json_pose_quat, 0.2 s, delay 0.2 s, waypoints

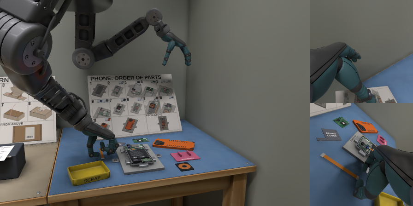R 49 10 10, 3 -3 -100, 100 2 3, 13, tips 18 26 106, 18 64 108, 7 44 68, -10 41 60. L 402 221 328, 0 0 -100, -100 0 0, 96, tips 15 12 123, 21 -106 124, 4 -106 125, -13 -107 122. Base. Camera -23 -805 368, 30 93 -20, 95 -30 1
{"right": {"position": [0.049, 0.010, 0.010], "rotation": [0.022, 0.699, 0.715, 0.001], "gripper": 0.013, "thumb": [0.018, 0.026, 0.106], "index": [0.018, 0.064, 0.108], "middle": [0.007, 0.044, 0.068], "ring": [-0.010, 0.041, 0.060]}, "left": {"position": [0.402, 0.221, 0.328], "rotation": [0.000, -0.707, 0.707, 0.000], "gripper": 0.096, "thumb": [0.015, 0.012, 0.123], "index": [0.021, -0.106, 0.124], "middle": [0.004, -0.106, 0.125], "ring": [-0.013, -0.107, 0.122]}, "base": [0.000, 0.000, 0.000]}

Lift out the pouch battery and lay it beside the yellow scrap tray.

{"right": {"position": [0.071, -0.003, 0.046], "gripper": 0.021, "thumb": [0.016, 0.022, 0.107], "index": [0.016, 0.072, 0.108], "middle": [0.007, 0.044, 0.074], "ring": [-0.010, 0.040, 0.065]}, "left": {"position": [0.402, 0.220, 0.328]}}
